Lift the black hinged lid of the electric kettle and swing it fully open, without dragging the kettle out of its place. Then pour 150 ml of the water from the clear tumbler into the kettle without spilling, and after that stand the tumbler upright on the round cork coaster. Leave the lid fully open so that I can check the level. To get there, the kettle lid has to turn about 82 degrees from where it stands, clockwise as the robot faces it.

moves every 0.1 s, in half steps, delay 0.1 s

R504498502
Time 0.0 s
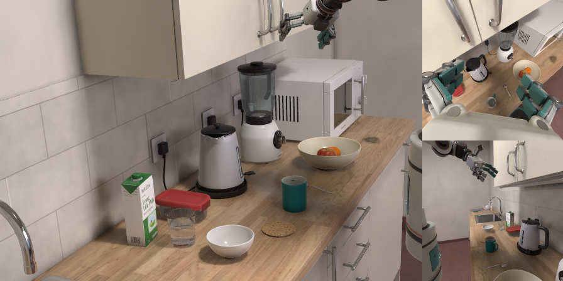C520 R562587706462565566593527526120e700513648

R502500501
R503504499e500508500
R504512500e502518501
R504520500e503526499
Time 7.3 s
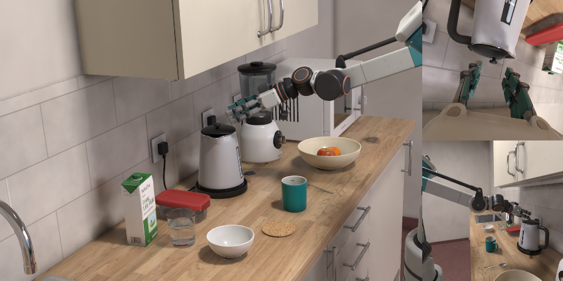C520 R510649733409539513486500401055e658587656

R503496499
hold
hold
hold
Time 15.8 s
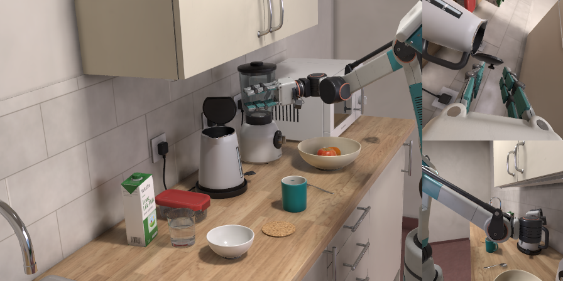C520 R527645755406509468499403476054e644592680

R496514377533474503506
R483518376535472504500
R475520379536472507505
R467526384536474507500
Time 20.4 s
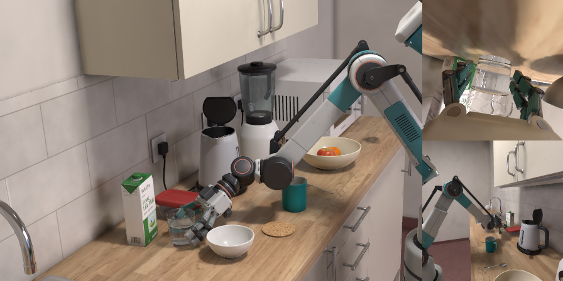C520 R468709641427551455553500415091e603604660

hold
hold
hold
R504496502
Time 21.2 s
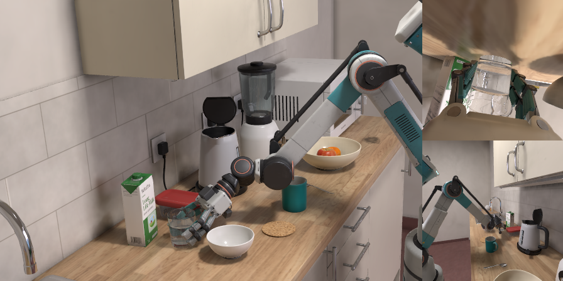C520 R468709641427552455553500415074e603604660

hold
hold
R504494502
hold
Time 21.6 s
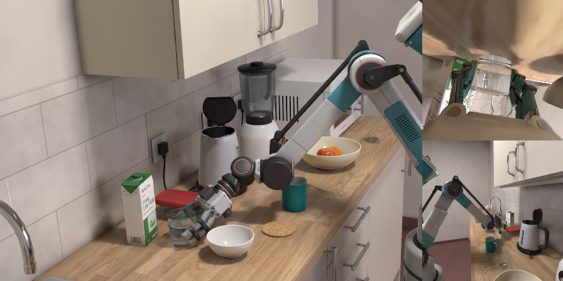C520 R468709641427552455553500415074e603604660

hold
R504490502
R504484502
R504474502500502500500
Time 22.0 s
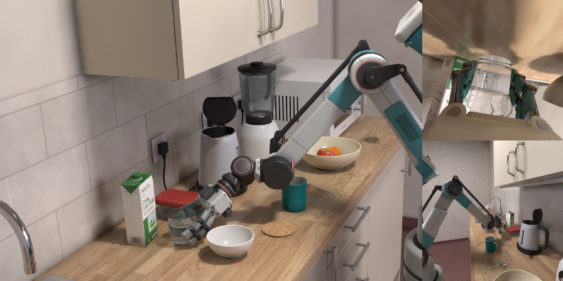C520 R468708641427552455553500415074e604604660

R506462502500504500500
R509446508500508500500
R513434516499512502500
R517426527499516502500
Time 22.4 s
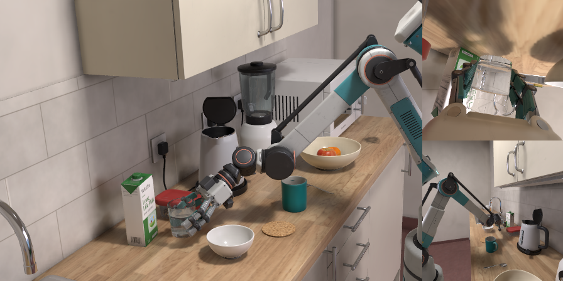C520 R469698643425552459547500412074e612599659

R519420536499520502500
R523420549499524502500
R524424560499526502500
R525428569499526502500
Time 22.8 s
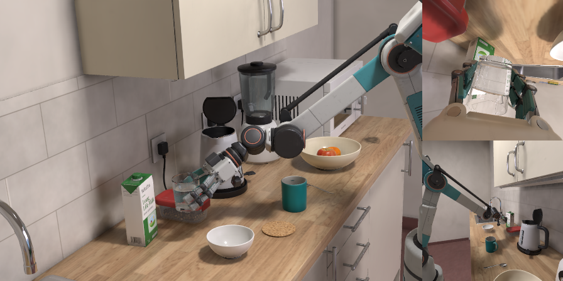C520 R473681653419552473531500405074e628592658

R523434573502526501500
R524438577502526501500
R526440583499526502500
R526440583499526502500
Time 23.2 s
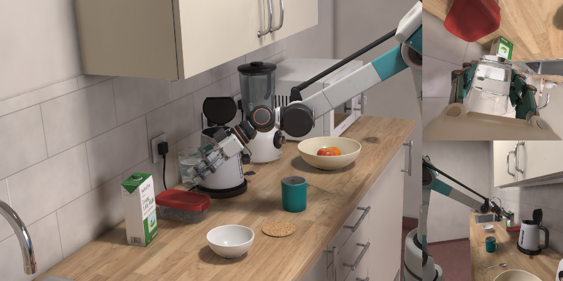C520 R478668670415552489512500401074e640589657

R526442583499526502500
R525444584502526501500
R526446587502526501500
R526448587499526502500
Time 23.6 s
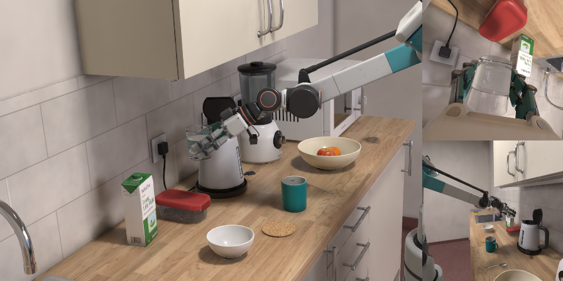C520 R483657689415552506493500400074e649588657

R528454588499526502500
R527462590502528501500
R527472590502528501500
R526482587500526500500
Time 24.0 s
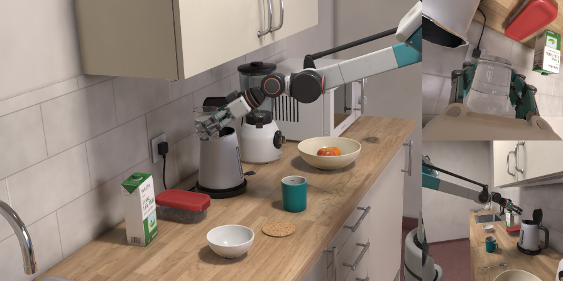C520 R489649708418552523473500404074e653587656

R525492580500524500500
R520500565502520501500
R516504550502516501500
R511506535500512500500
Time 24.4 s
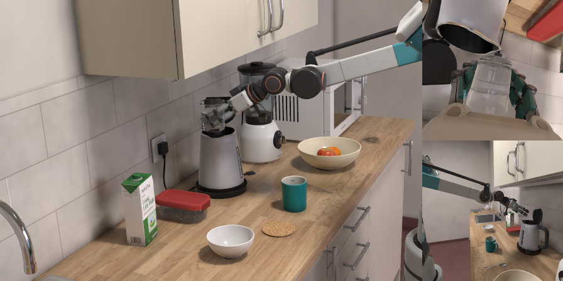C520 R493649723422552536459500409074e652587657

R508506521500506500500
hold
R506496502
hold
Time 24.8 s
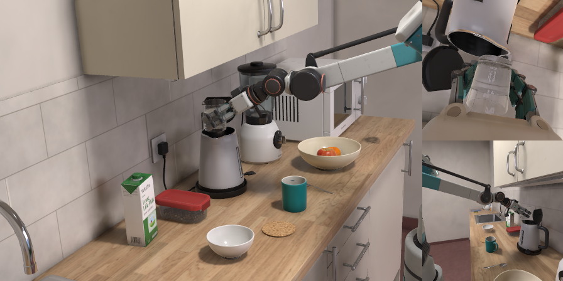C520 R494650725423552538456500410074e651587658

hold
hold
hold
R503496499
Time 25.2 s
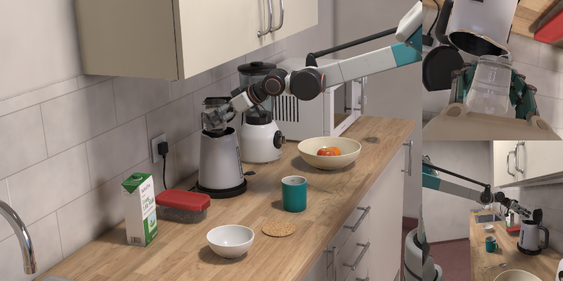C520 R494650725423552538456500410074e651587658

R503498499
hold
hold
hold
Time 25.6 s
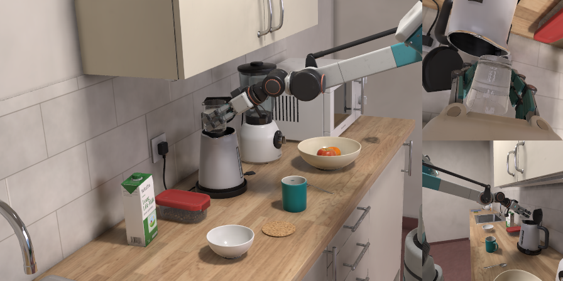C520 R494651725423552538456500410074e651587658

R503494499496502500500
R503494497490502502500
R503492493483500504500
R504490491475500502500
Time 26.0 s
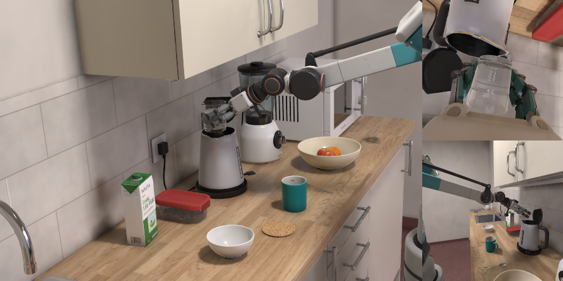C520 R494650724423554534456493411074e651587658

R503490488471500503500
R501492487465500505500
R501492487465500505500
R502492490465500505500
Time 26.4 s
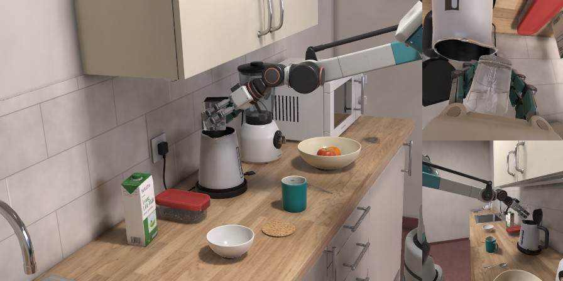C520 R493649721421558520456470415074e651587658

R504492491465500505500
R503492493464500504500
R503492493464500502500
R502494494466500503500
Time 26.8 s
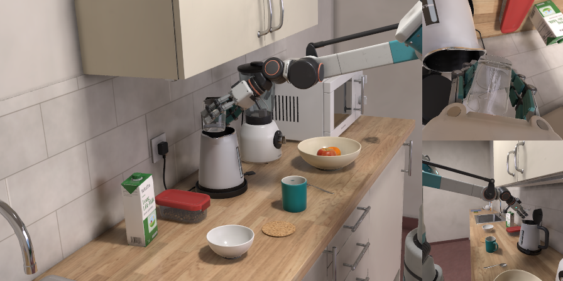C520 R493649719420560504457447427074e649588660

R502494494467500506500
R504492495468500504500
R505494498472500504500
R503494499477500503500
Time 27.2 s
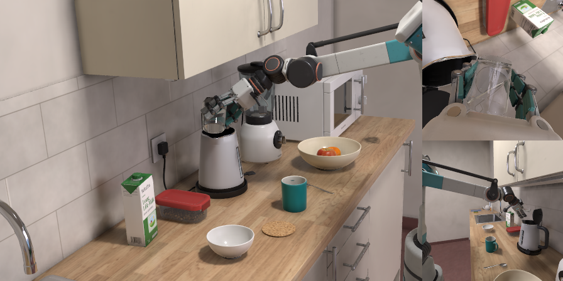C520 R493648718418556490459430442074e646588662

R502494501482500501500
R502496501487500501500
R504496500488500502500
R504496500488500502500
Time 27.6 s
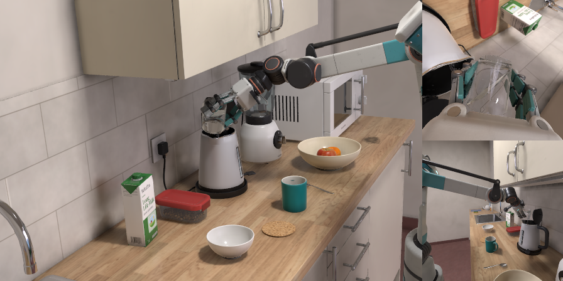C520 R493648718417554483459423451074e645589664

R504494502488500502500
R504494502488500502500
R504494502488500502500
R502494501488500502500
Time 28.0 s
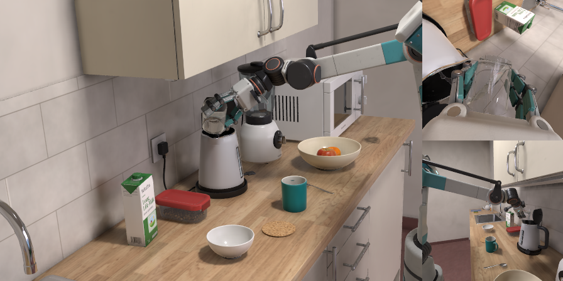C520 R493648718417551479460418458074e644589665

R502496501487500501500
R504496502487500501500
R506496502488500502500
R504494502488500502500
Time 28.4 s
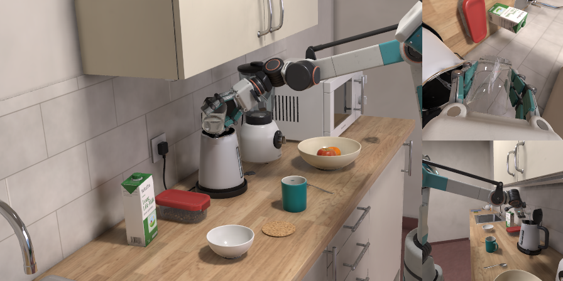C520 R493648719417549474461414466074e642589667

R504494502488500502500
R504496502488500502500
R504496502488500502500
R502494501488500502500
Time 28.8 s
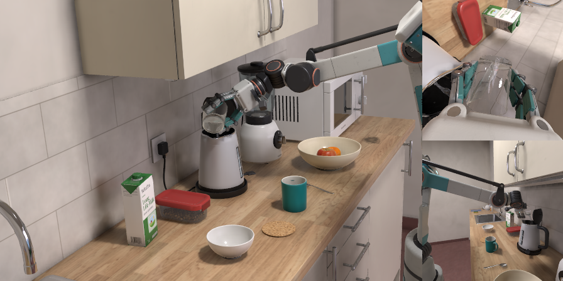C520 R493648719416545470462411474074e641590668

R503496503490500502500
R504496502493500501500
R504496502496500500500
hold
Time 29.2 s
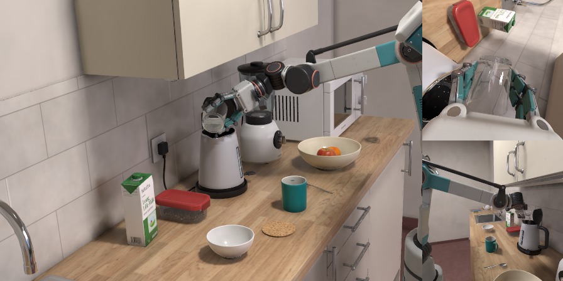C520 R493648719416543467462410479074e640590670

hold
hold
hold
hold
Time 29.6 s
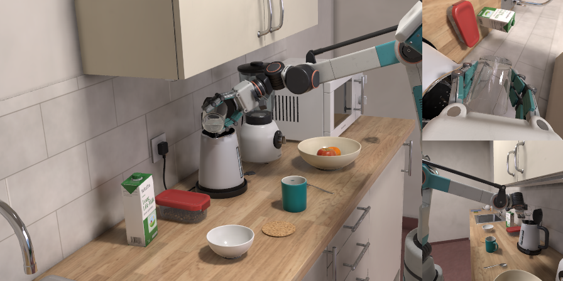C520 R493648719416543467462410479074e640590670

hold
hold
hold
R503496499
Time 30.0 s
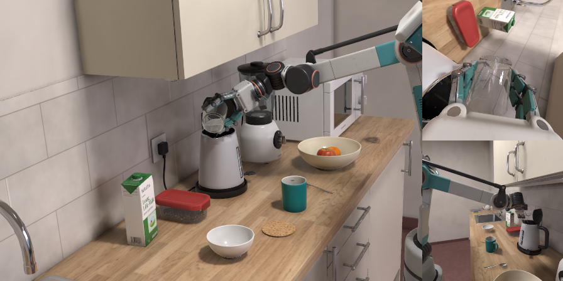C520 R493648719416543467462410479074e640590670

R503496499506500500500
R503496497513500499500
R504496495520500498500
R502496494527500498500
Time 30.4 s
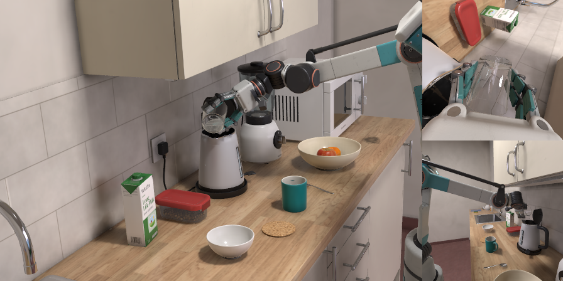C520 R493648719416547471461412471074e641590668

R502496496534500497500
R503496497536500496500
R504496500536500498500
R502496501536500498500
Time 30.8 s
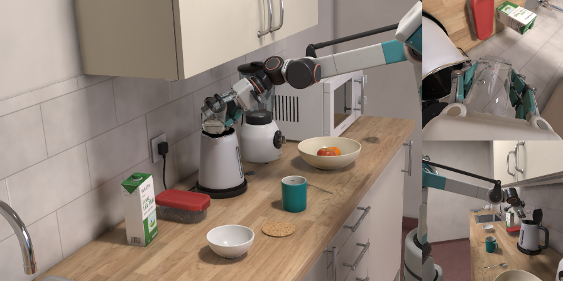C520 R493648718418555485459424449074e645589664

R503498503536500498500
R503498503536500498500
R505496504536500498500
R505496504536500496500
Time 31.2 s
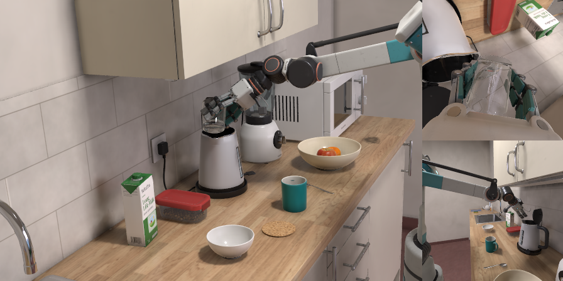C520 R493649719419559500458443430074e648588661

R505498509535502495500
R503498508534502497500
R504498510536500498500
R504498510536500496500
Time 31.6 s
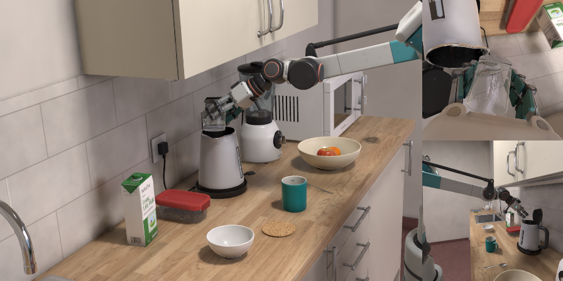C520 R493649721421559517456465417074e650588659

R505500513536500496500
R505500513536500498500
R505500513531500498500
R503500512527500498500
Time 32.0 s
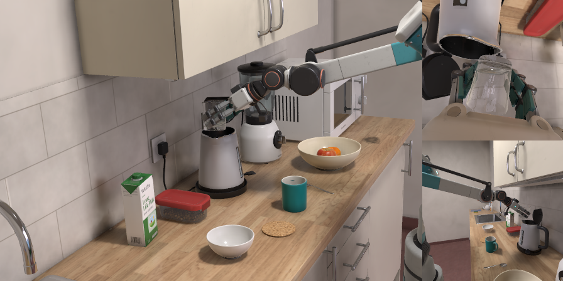C520 R494650724423554533455490411074e651587658

R504500510520500498500
R504498506512500498500
R504496502504500500500
R504496502
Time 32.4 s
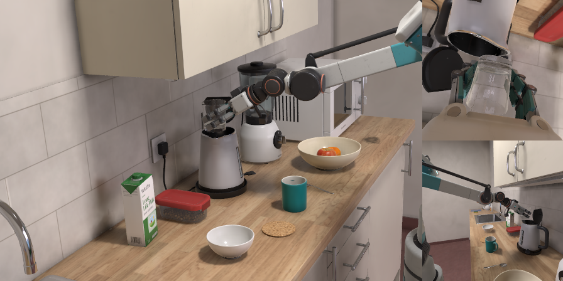C520 R494650725423552538455500411074e651587658

hold
hold
hold
hold
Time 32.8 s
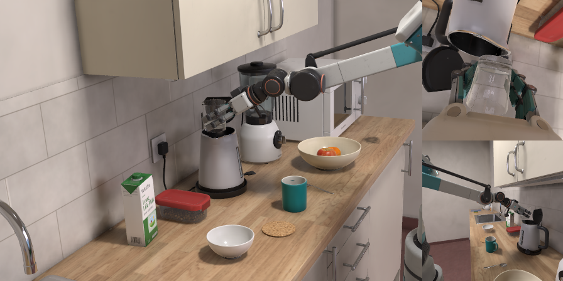C520 R494650725423552538455500410074e651587658

hold
hold
hold
hold
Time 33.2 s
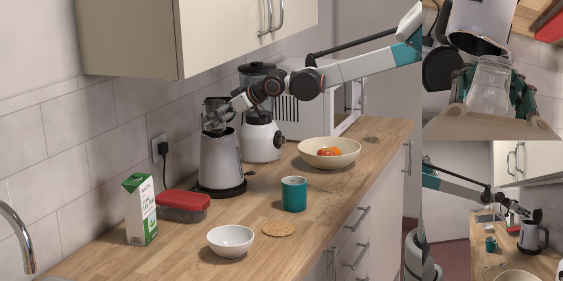C520 R494650725423552538455500410074e651587658

hold
hold
R509492493
R516488483
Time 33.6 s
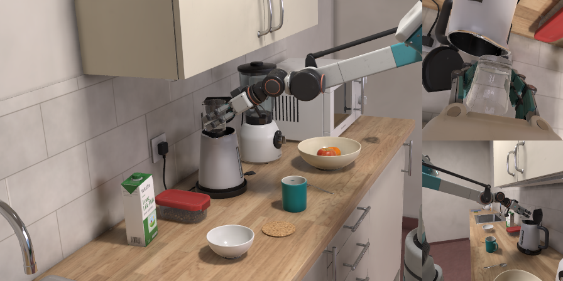C520 R494650725423552538455500411074e652587657

R525484467
R534486451
R543496435
R549506425
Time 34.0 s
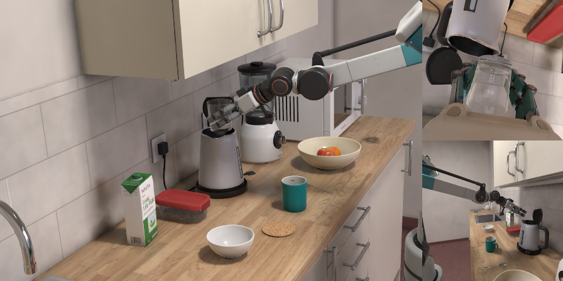C520 R501649714423552538455500411074e661587654

R551522422
R551538422
R550550423500500500500
R548558427
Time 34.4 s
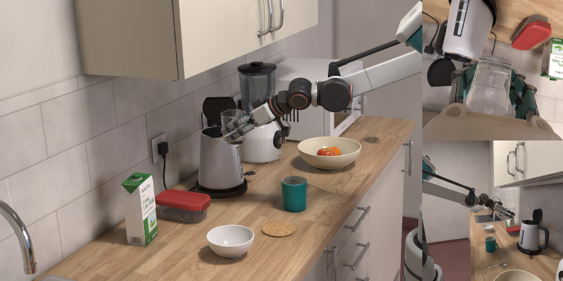C520 R511657697423551539455500411074e672588652

R546562428
R546562428
R546564428
R545564430498500499500
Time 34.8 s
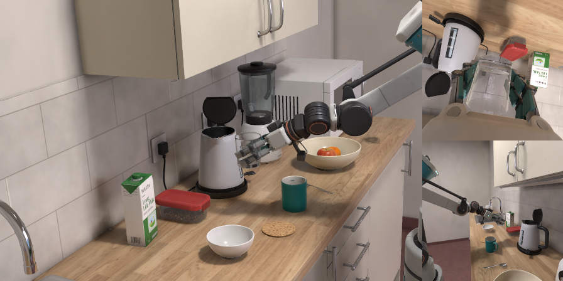C520 R521672681423551539455500411074e676588653

R542564431
R543564429
R542562431
R541560433
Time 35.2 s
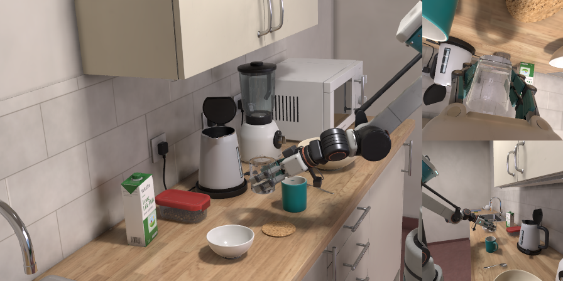C520 R530686665423551539454500411074e672588656

R536552441
R528542453
R521528470
R514516482
